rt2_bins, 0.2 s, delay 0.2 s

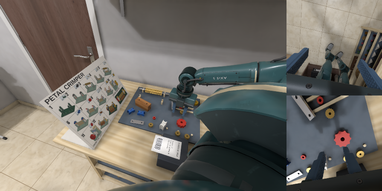R 294 -478 102, 0 -1 -100, -95 -32 0, 40. L 360 329 298, 0 0 -100, 49 -87 0, 110. Base. Head -42 41. Camera 92 -56 585, 56 -51 -66, -67 -74 0

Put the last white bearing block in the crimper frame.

0 135 147 117 128 128 126 163 128 128 128 128 128 128 0 128 128 128 128 128
